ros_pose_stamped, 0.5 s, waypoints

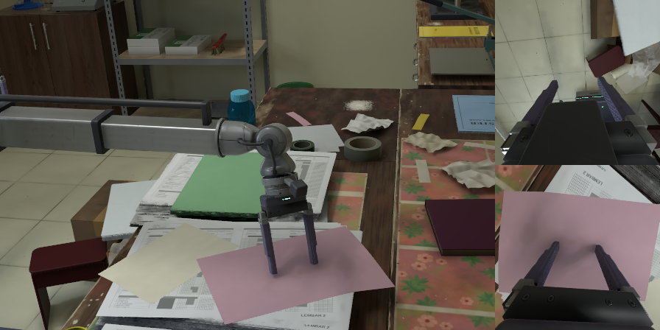R -60 -1064 68, -29 -18 -94, -52 86 0, 72. L 792 169 55, 0 0 -100, 0 -100 0, 80. Camera -1036 -1253 744, 87 24 -42, 23 -97 -7
right_pose: {position: {x: -0.0603, y: -1.0636, z: 0.0677}, orientation: {x: 0.264, y: -0.949, z: 0.046, w: 0.167}}
right_gripper: {position: 0.0720}
left_pose: {position: {x: 0.7924, y: 0.1691, z: 0.0549}, orientation: {x: -1.000, y: 0.000, z: 0.000, w: 0.001}}
left_gripper: {position: 0.0800}

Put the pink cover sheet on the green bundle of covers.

right_pose: {position: {x: -0.0604, y: -1.0633, z: 0.0654}, orientation: {x: 0.264, y: -0.949, z: 0.046, w: 0.167}}
left_pose: {position: {x: 0.7925, y: 0.1699, z: 0.0516}, orientation: {x: -1.000, y: 0.000, z: 0.000, w: 0.000}}
